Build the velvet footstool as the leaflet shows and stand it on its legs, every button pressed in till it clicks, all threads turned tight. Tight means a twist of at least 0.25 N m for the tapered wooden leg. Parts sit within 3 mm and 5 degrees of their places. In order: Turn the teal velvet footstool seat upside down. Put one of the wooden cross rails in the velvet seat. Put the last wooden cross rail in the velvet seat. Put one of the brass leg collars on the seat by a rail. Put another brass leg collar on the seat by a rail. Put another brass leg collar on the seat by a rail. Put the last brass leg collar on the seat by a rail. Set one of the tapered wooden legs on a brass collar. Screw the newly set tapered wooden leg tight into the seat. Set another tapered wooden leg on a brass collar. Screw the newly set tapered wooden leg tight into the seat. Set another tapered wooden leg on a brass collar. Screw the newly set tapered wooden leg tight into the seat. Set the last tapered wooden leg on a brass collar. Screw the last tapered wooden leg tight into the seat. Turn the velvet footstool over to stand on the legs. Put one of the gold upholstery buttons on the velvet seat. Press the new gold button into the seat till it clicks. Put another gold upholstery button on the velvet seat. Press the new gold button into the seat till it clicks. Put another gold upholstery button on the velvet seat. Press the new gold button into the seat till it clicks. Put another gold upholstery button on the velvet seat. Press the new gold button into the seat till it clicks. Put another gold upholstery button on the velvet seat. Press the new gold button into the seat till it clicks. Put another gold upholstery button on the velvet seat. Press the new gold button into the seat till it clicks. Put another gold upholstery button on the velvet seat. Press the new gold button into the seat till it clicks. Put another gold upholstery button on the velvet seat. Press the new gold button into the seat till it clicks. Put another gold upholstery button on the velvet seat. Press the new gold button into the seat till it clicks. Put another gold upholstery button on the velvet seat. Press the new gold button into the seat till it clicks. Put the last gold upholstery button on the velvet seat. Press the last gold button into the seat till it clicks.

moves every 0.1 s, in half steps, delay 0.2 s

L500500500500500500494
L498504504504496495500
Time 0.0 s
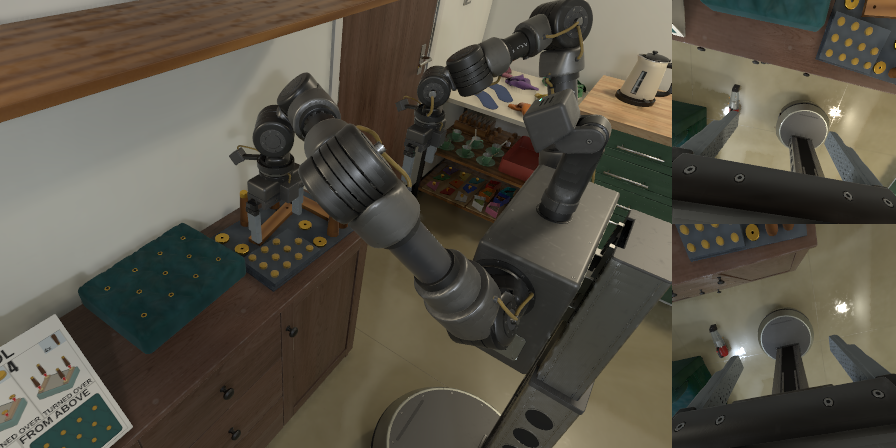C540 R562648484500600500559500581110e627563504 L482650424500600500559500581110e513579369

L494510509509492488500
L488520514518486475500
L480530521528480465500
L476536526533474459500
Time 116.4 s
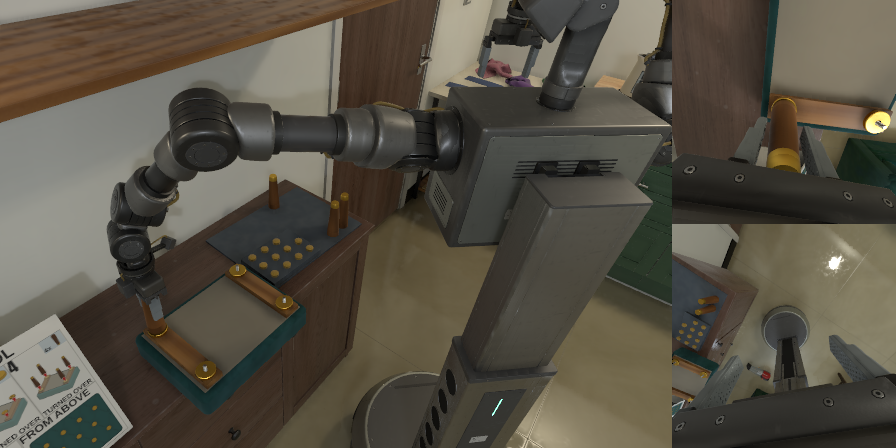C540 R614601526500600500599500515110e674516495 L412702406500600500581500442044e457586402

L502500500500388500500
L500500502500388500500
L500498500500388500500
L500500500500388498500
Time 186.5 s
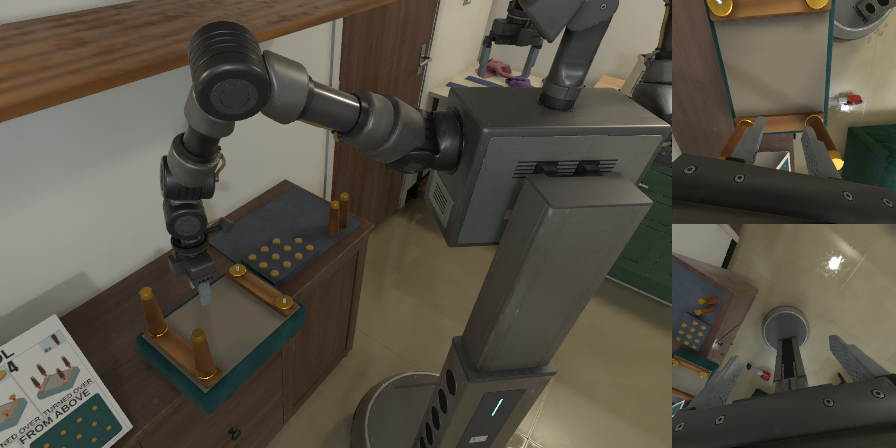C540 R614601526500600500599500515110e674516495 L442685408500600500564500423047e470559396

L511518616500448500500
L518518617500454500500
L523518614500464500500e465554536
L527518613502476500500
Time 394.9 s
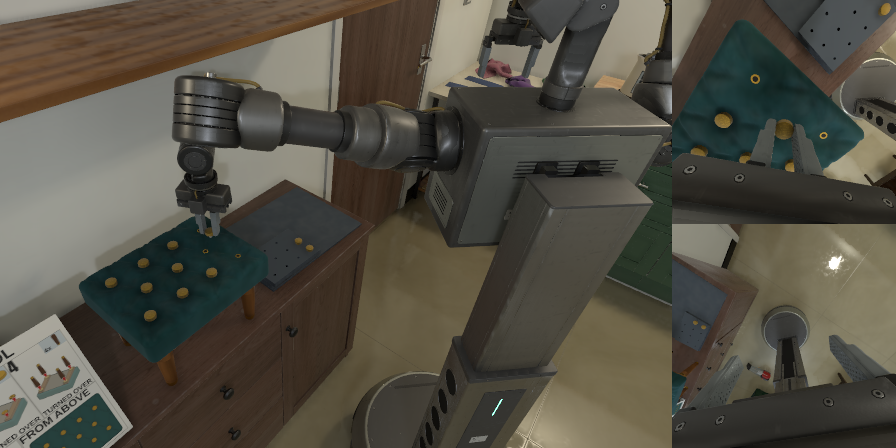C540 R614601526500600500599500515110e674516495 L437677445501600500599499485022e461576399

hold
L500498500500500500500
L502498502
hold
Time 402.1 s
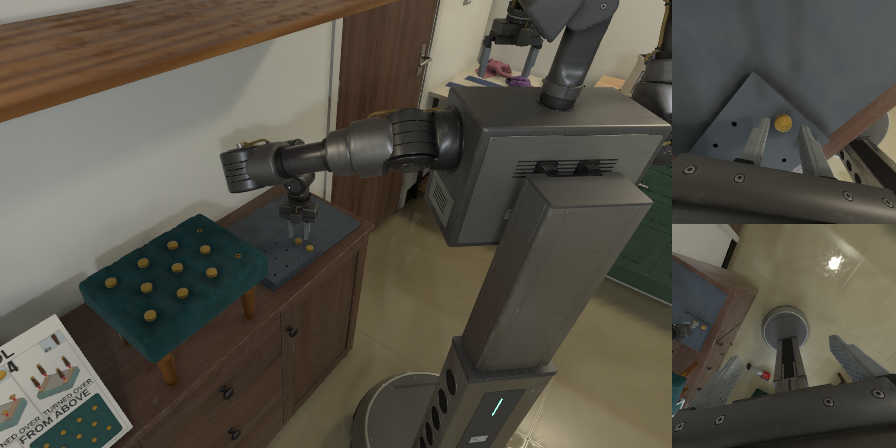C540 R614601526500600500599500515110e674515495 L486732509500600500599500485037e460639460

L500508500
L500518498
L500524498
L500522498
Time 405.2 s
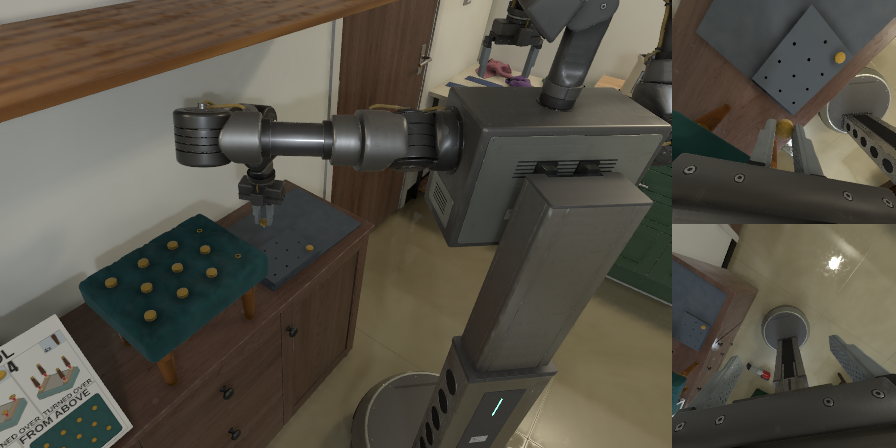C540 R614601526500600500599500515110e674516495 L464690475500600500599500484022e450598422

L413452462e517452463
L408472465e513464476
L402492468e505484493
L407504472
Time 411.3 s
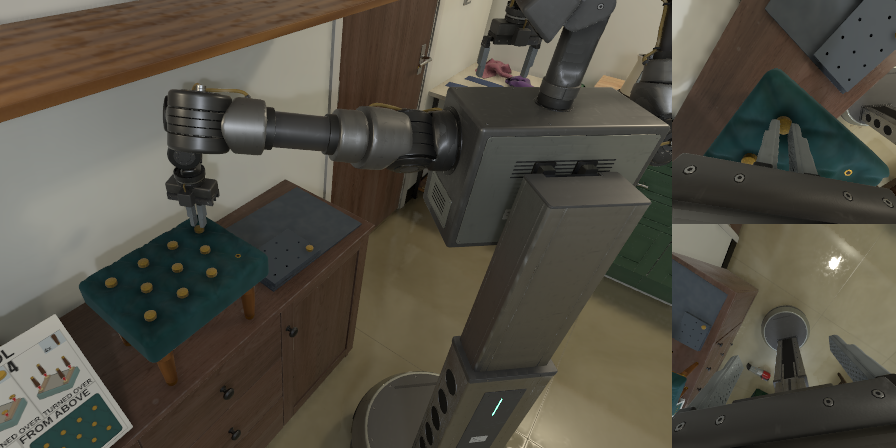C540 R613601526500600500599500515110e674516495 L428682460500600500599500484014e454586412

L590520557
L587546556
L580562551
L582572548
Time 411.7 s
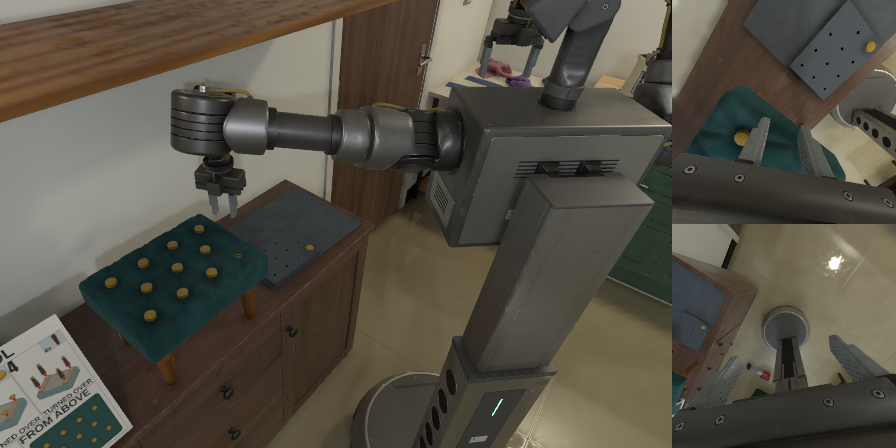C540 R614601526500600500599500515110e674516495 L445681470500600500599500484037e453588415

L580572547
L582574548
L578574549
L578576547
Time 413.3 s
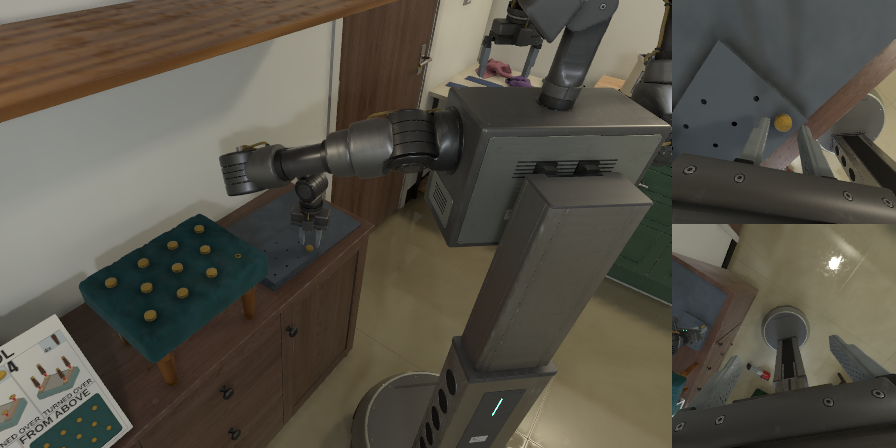C540 R613601526500600500599500515110e674516495 L496731501500600500599500484037e460640458

L500510500
L500518500
L500524498
L500522498
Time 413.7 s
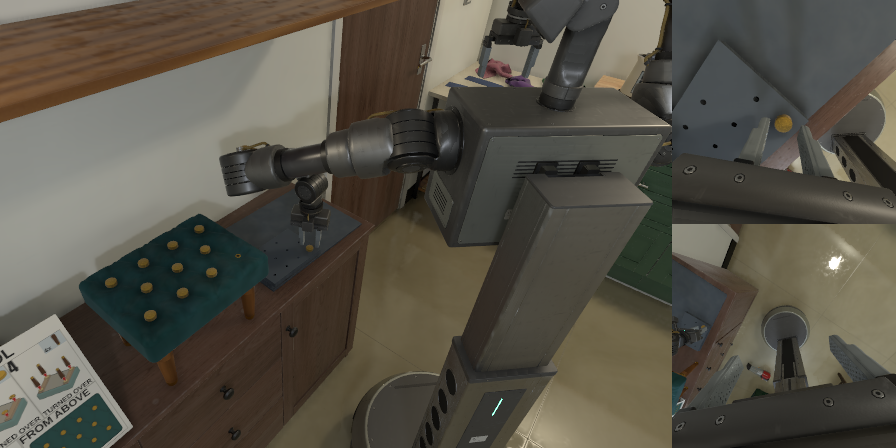C540 R614601526500600500599500515110e674516495 L496733501500600500599500484037e460640458

L500514500
hold
L500500500
L502500500500500502463
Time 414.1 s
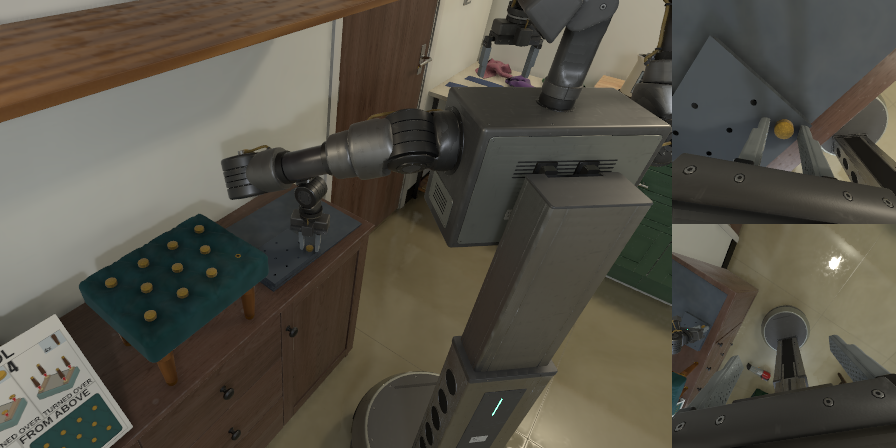C540 R614601526500600500599500515110e674516495 L496736501500600500599500484037e460642458

hold
hold
hold
hold
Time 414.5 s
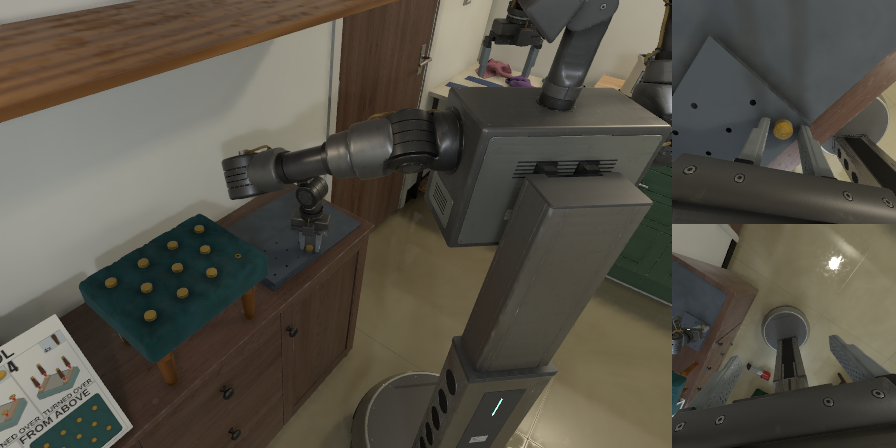C540 R614601526500600500599500515110e674516495 L496736501500600500599500484030e461643458

hold
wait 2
L500480500
L498456498
L493428491e477450495
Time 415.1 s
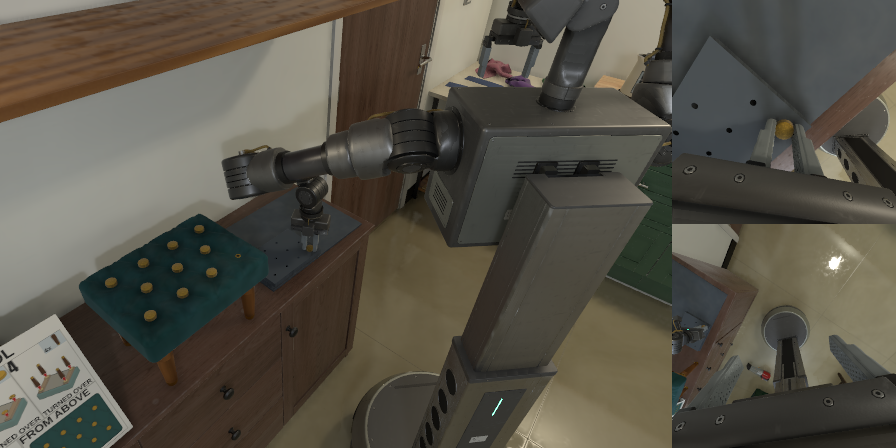C540 R614601526500600500599500515110e674516495 L496736501500600500599500484022e461643458

L484412476e468426487
L471410454e462412463
L462416435e464414439
L454420426
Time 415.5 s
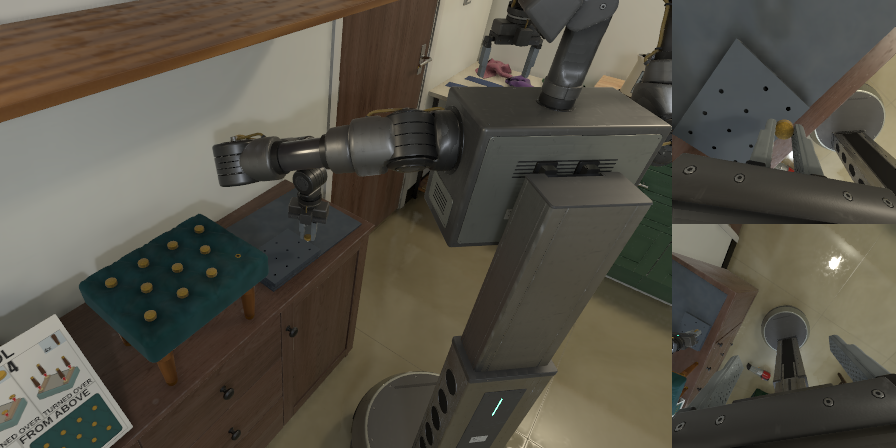C540 R614601526500600500599500515110e674516495 L493721498499600501599501484022e457633457

L450420425
L450422425
L452422424
L452422424
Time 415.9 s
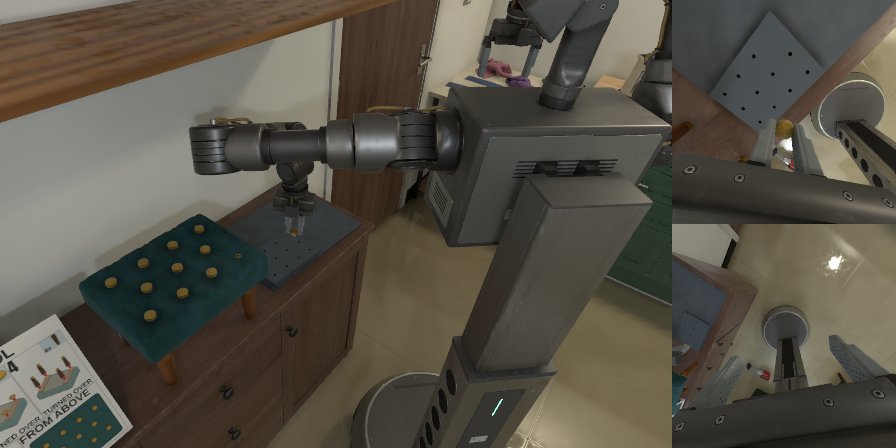C540 R613601526500600500599500515110e674516495 L484705483499600500599501485022e450616442

L452424426
L452424424
L450426425
L447438419
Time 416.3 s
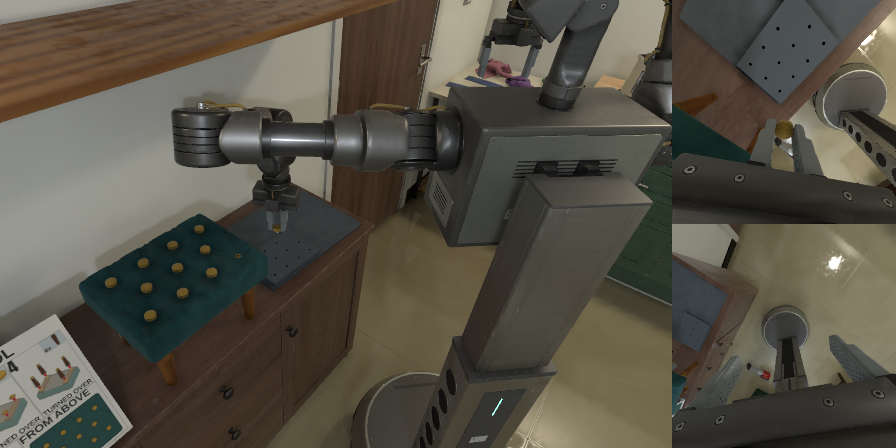C540 R614601526500600500599500515110e674516495 L474689468499600500599501484022e451598420

L445452415
L444474411
L445494417
L458510438500500500500
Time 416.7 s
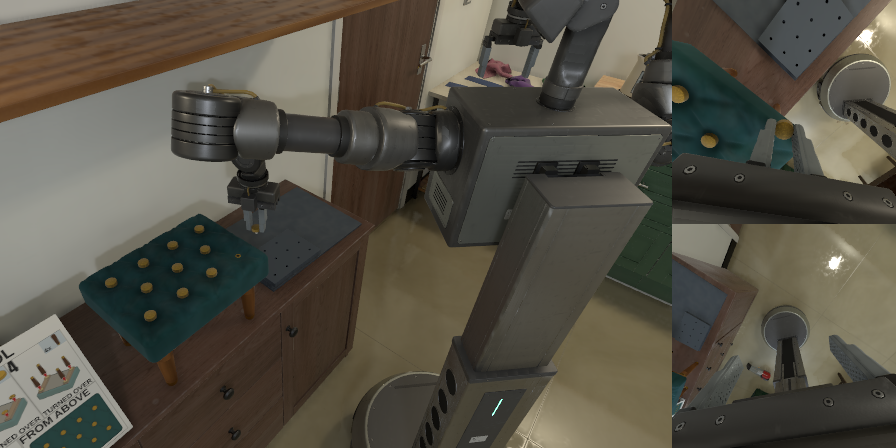C540 R614601526500600500599500515110e674516495 L463677451500600500599500484022e459581400

L472516460
L487514482
hold
hold
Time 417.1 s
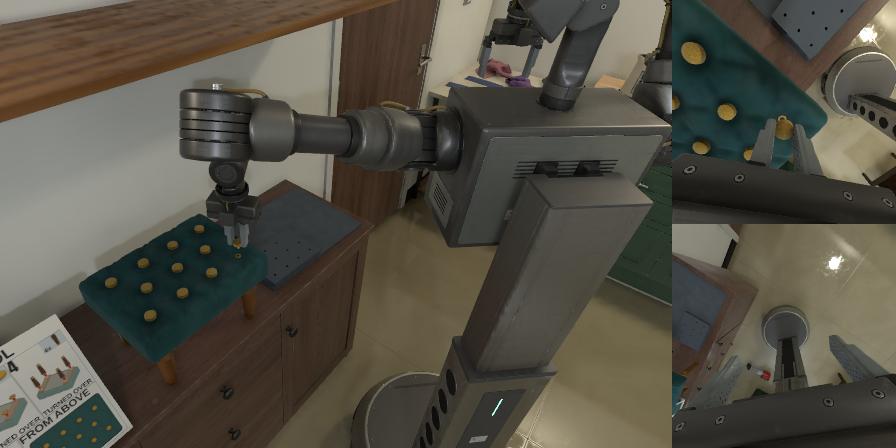C540 R614601526500600500599500515110e674516495 L456679439500600500599500484022e466576390

hold
hold
L502500500
L502502498
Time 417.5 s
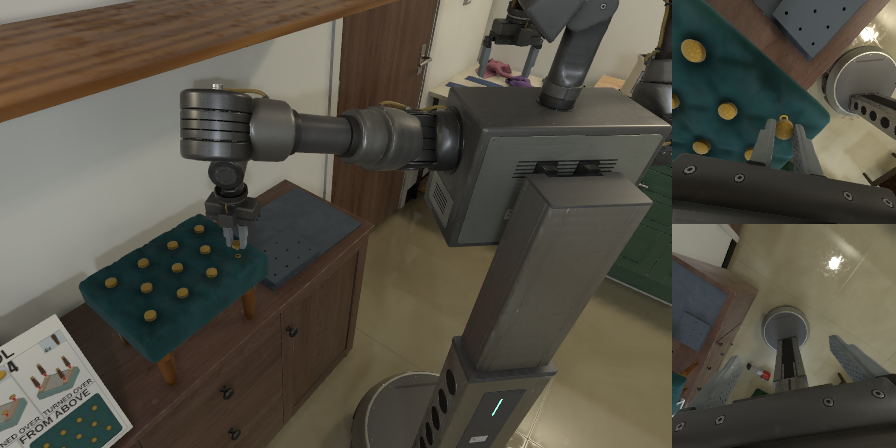C540 R614601526500600500599500515110e674516495 L456679439500600500599500484022e466576389

L502506498
L502508498
L502510500
L500510500
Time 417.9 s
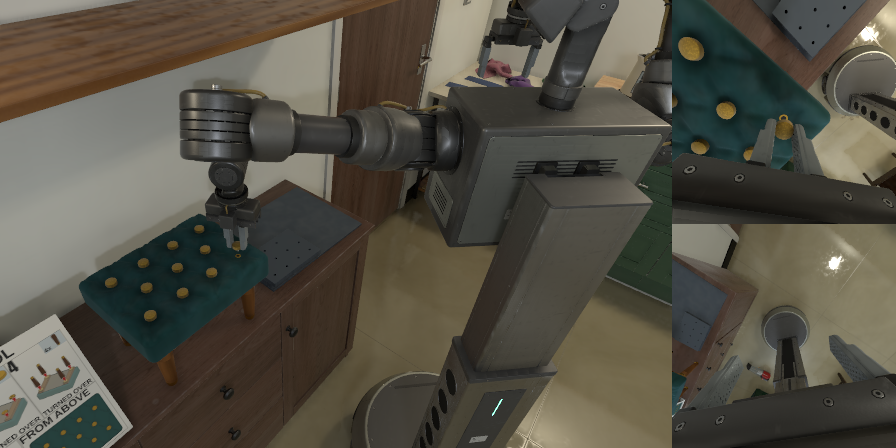C540 R613601526500600500599500515110e674516495 L456680439500600500599500484022e466576389

L500512500
L500512500
L500510500
L500510500
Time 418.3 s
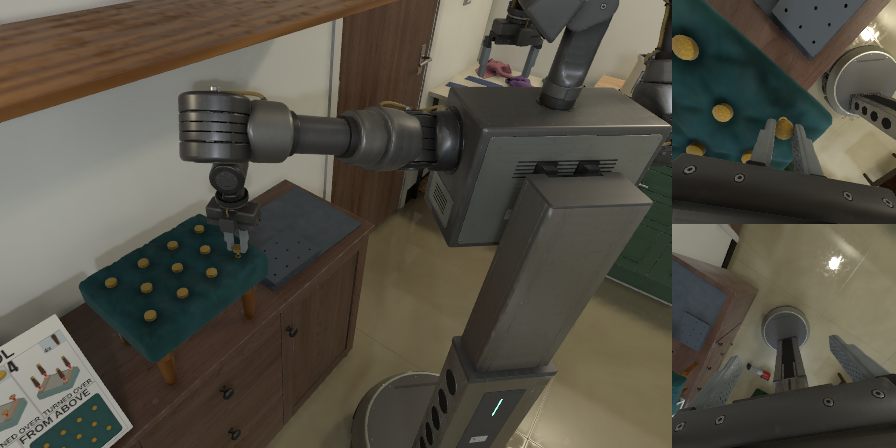C540 R614601526500600500599500515110e674516495 L456682439500600500599500484022e466577390

L502510500
L502512500
hold
L500504500
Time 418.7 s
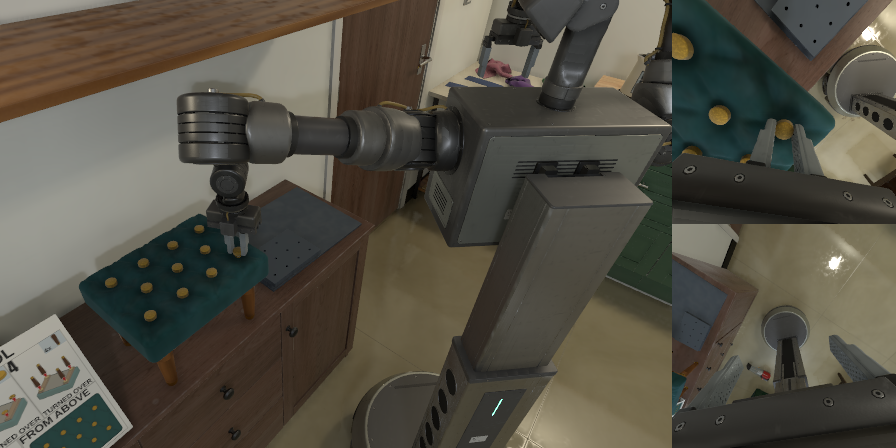C540 R614601526500600500599500515110e674516495 L456684439500600500599500484022e465578391

hold
hold
hold
L502500500500500500510
L502500500500500500507
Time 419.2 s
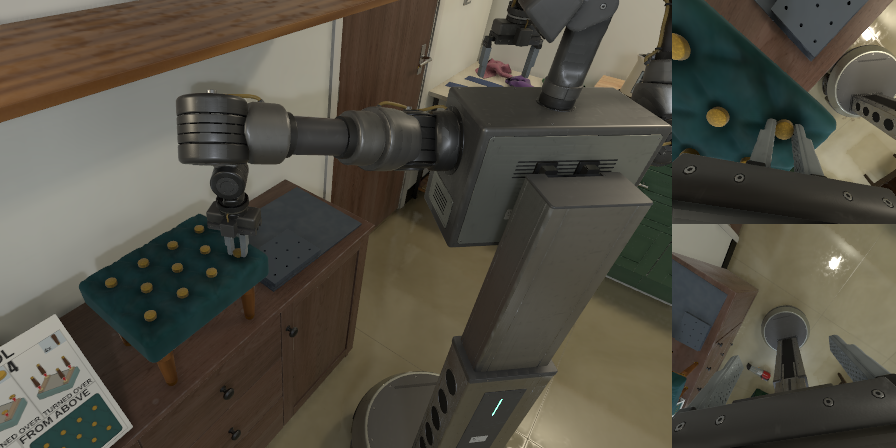C540 R614601526500600500599500515110e674516495 L456685439500600500599500484022e464579391

hold
hold
L500494500
L500484500
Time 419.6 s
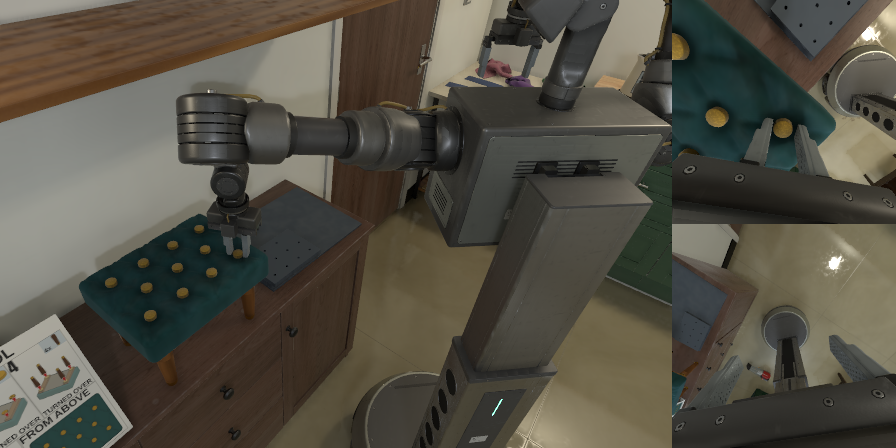C540 R614601526500600500599500515110e674516495 L456686439500600500599500484029e464579391

L500482500500500500484
hold
hold
hold
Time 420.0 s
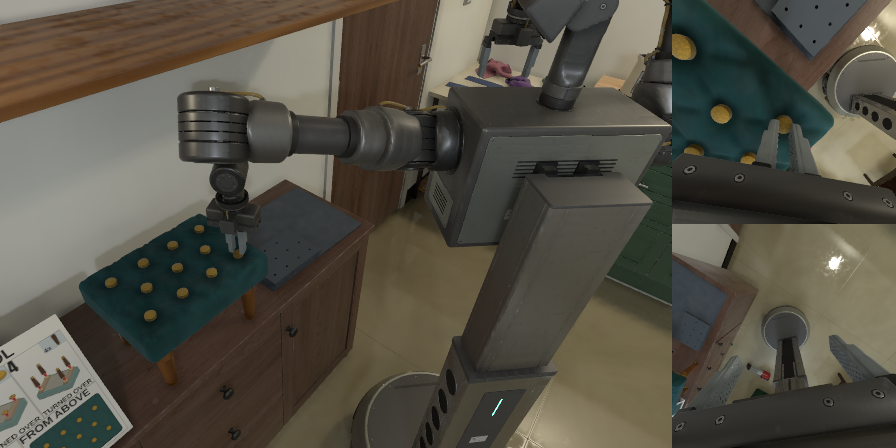C540 R614601526500600500599500515110e674516495 L456683439500600500599500484013e465577390

L500504500
L500508500
L500514500
L500520500
L502524500
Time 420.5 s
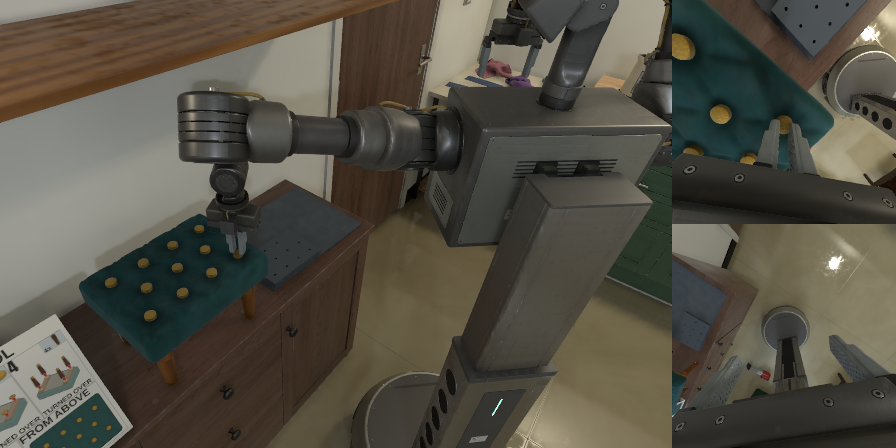C540 R613601526500600500599500515110e674516495 L456684439500600500599500484013e465578390

L502528500
L500530500
hold
hold
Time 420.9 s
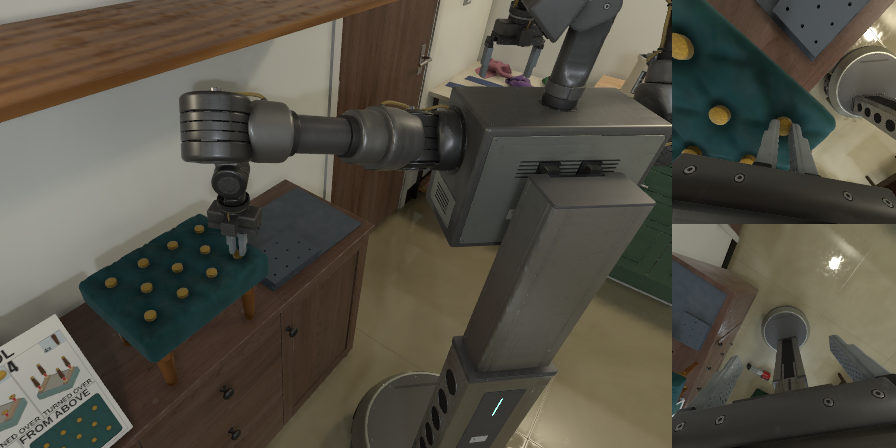C540 R615601526500600500599500515110e674515495 L456685439498600500599502484014e465578391

hold
L500512500
L502496500499500494540e503500493
L505482505499500496540e505496493
L510466513500500498540e504490497
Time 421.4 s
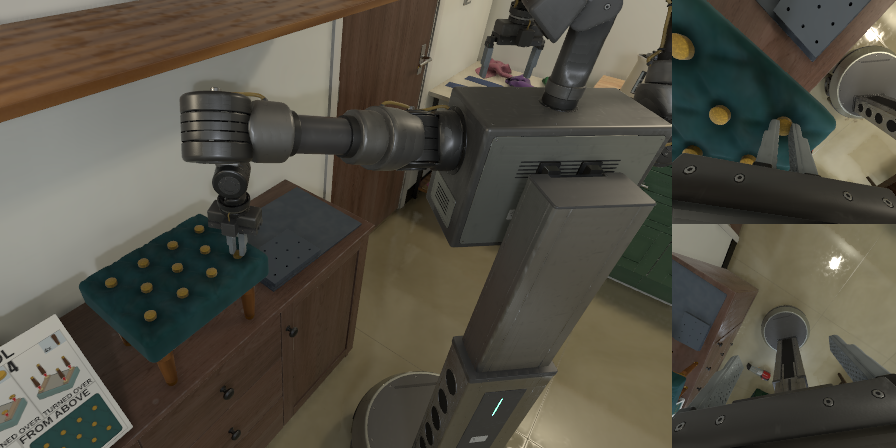C540 R615601526500600500599500515110e674516495 L456685439498600500599502484014e465578391

L522450523500500500539e503484504
L532438536500500500500e499484508
L537434545
L534436550
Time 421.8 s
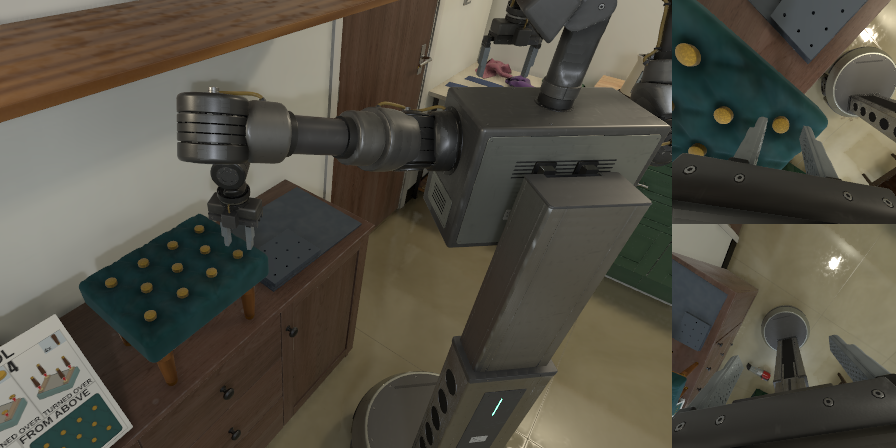C540 R613600526500600500599500515110e674516495 L457679441500600500599500484050e466577390

L531438548e495468533
L533440546e500450540
L530452536e503448536
L524466527e502468526
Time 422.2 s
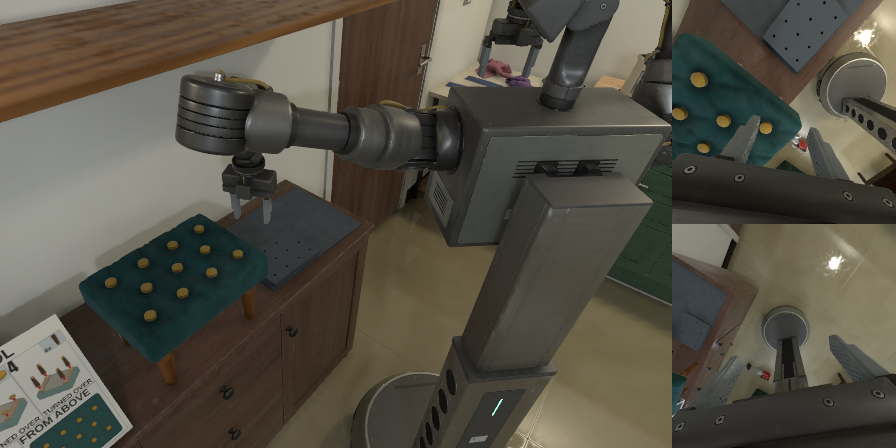C540 R613601526500600500599500515110e674516495 L464665451500600500599500484061e465572395

L512482514
hold
hold
hold
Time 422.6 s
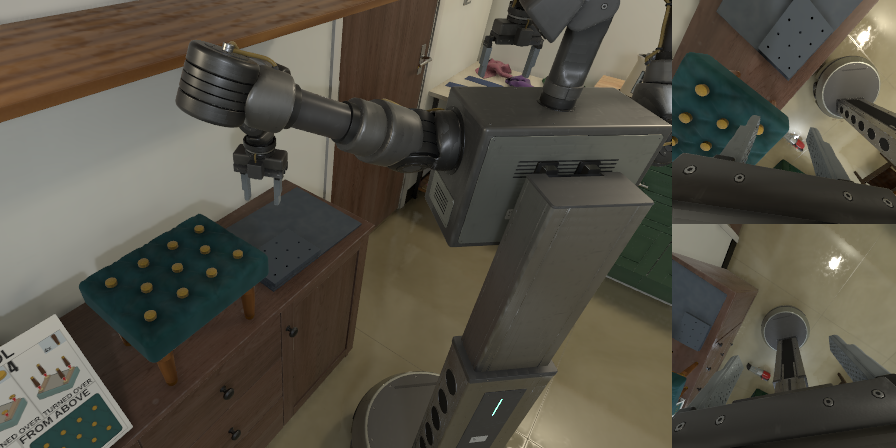C540 R614601526500600500599500515110e674516495 L469658456500600500599500484061e465565400

hold
hold
hold
hold
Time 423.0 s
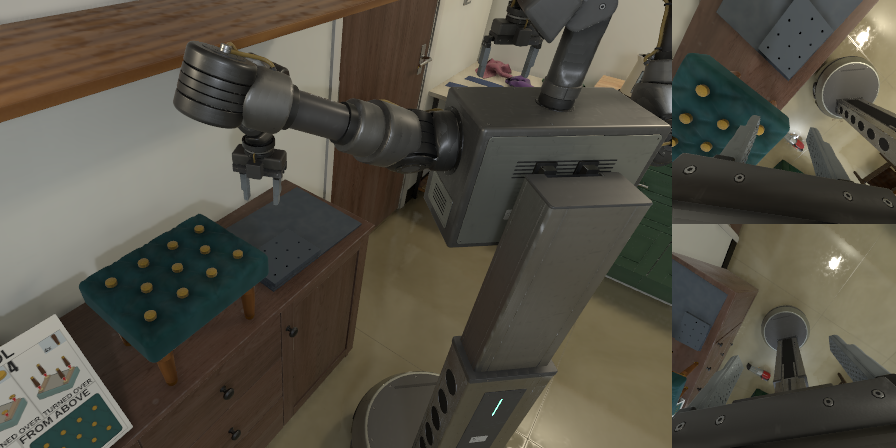C540 R613601526500600500599500515110e674516495 L469658456500600500599500484061e465565400

hold
hold
hold
hold
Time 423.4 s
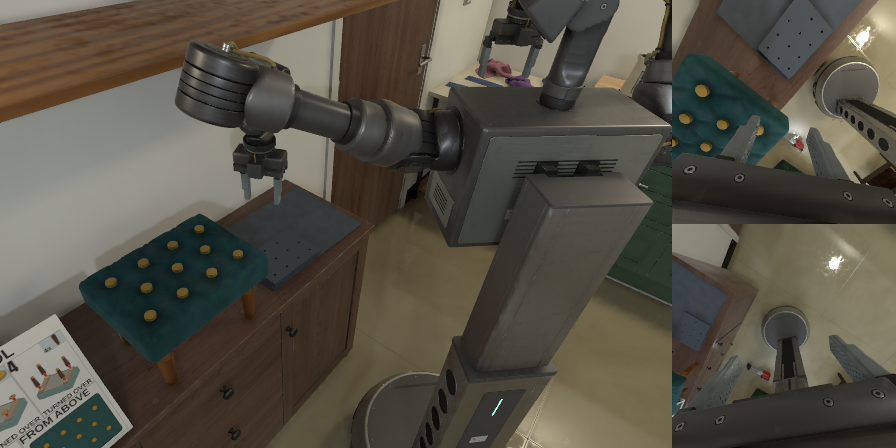C540 R614601526500600500599500515110e674516495 L469658456500600500599500484061e465565400

hold
hold
hold
hold
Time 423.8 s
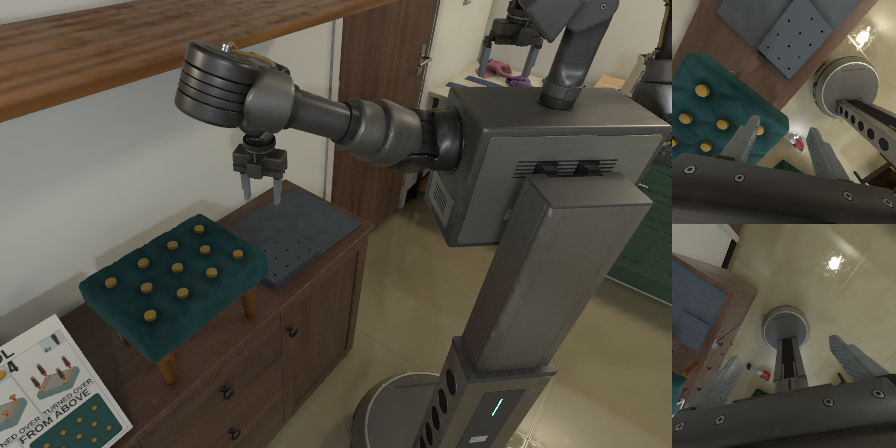C540 R614601526500600500599500515110e674516495 L469658456500600500599500484061e465565400

hold
hold
hold
hold
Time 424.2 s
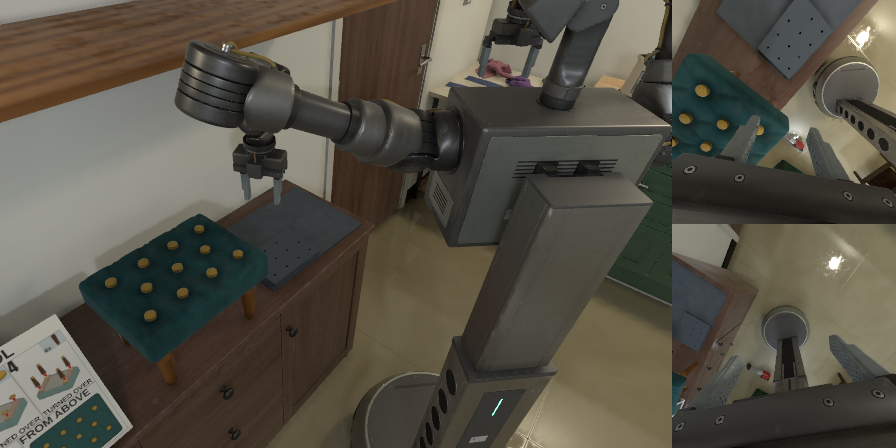C540 R614601526500600500599500515110e674516495 L469658456500600500599500484061e465565400

done
